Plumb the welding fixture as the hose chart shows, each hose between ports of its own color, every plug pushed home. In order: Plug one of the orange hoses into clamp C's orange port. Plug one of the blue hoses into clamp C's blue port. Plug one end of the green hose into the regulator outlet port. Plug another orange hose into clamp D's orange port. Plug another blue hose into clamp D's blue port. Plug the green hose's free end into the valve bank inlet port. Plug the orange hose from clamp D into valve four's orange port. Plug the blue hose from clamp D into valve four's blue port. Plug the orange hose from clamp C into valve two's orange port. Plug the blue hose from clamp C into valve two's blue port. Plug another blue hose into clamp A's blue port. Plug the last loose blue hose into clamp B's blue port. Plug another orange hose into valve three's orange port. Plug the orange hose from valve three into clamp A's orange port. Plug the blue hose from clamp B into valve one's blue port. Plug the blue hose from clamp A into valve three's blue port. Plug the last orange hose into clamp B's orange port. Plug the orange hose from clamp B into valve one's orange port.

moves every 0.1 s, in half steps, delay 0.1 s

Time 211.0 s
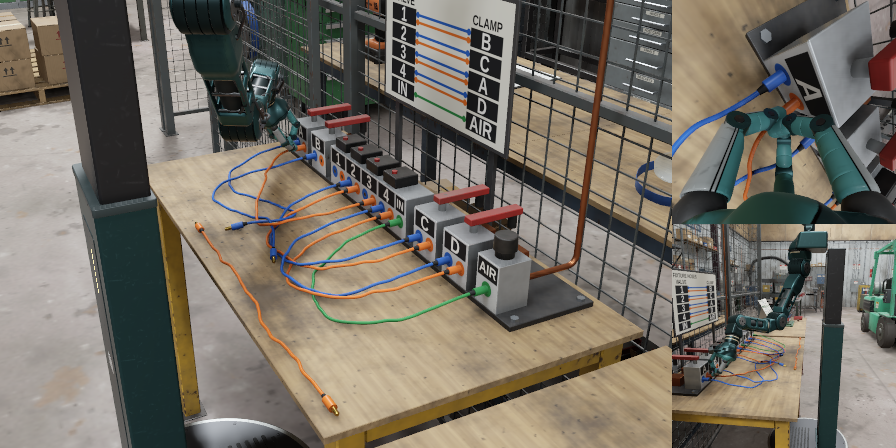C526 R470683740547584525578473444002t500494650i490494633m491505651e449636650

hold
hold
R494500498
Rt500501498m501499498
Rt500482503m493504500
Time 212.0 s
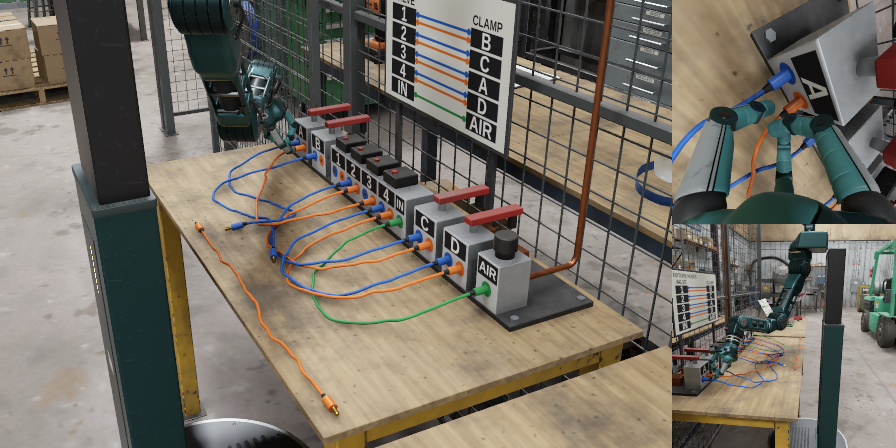C526 R469683740547584525578473444018t500480653i490494633m482510651e448636650

Rm504497501
hold
hold
Rt500501500
hold
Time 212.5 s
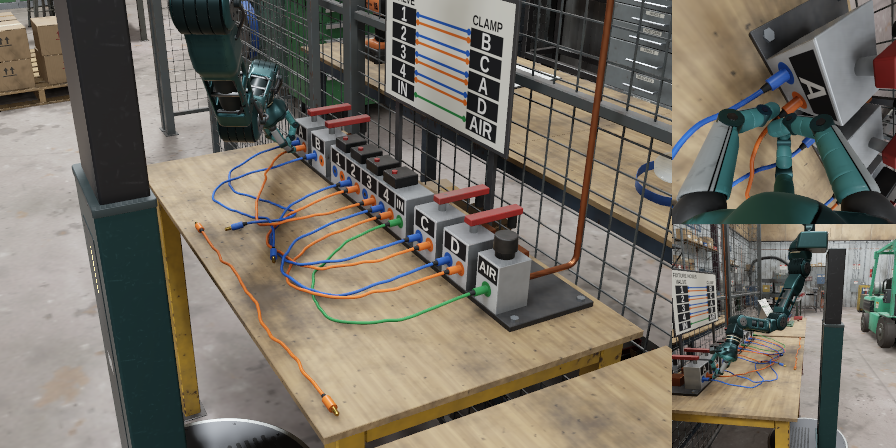C526 R469683739547584525578473444011t500485653i490494633m487507652e449636650

hold
hold
R493488494
R486474485500504500500
R485464466500510500500
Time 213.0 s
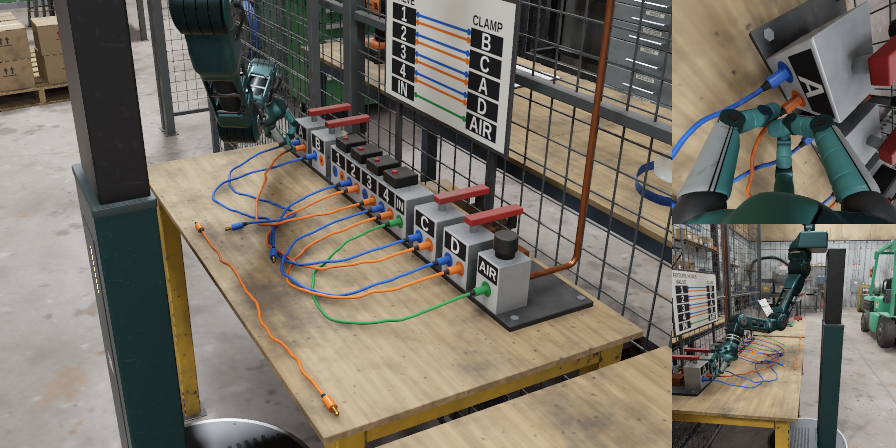C526 R469681739547584525578473444010t500486653i490494633m487507652e448636649

R489458451500518500500
R495458438500524500500
R499462433500526500500
R501468440500524500500
R502474451498520499500
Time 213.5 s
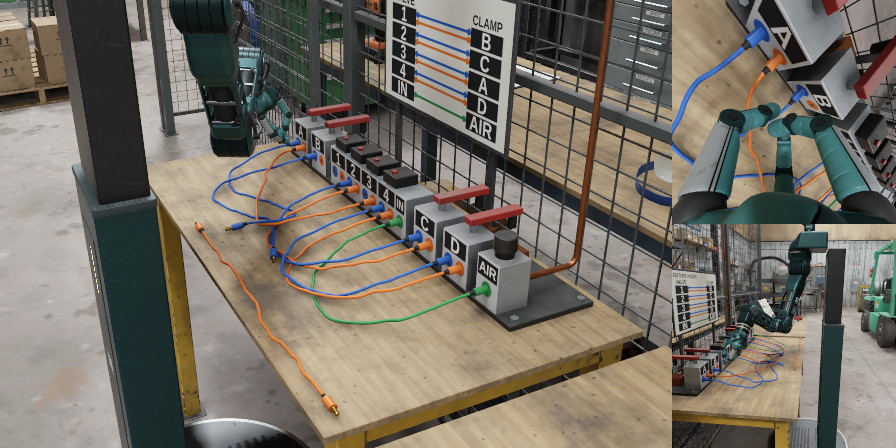C526 R467670724551584517567474430010t500486653i490494633m487507652e446641641

R500482465498516499500
R500486477498510499500
R500492487
R499498496500502500500
R500500500
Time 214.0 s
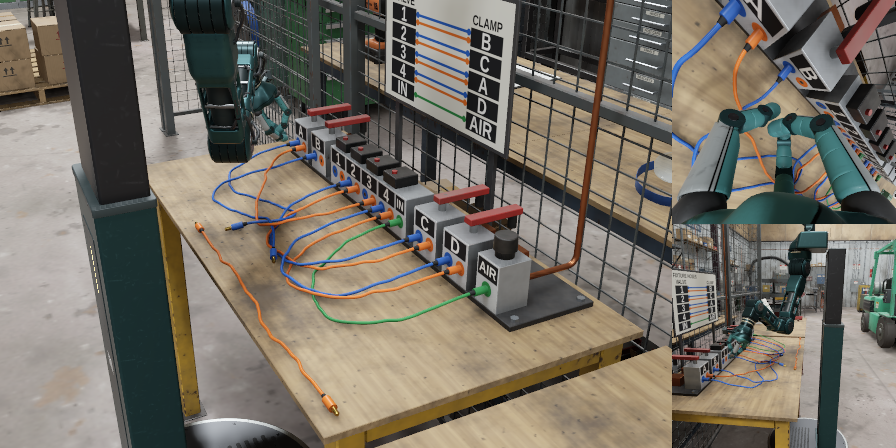C526 R467666716552585511559473424010t500486653i490494633m487507652e445643638

hold
B499500500
B493500500
B480500500
B466500501
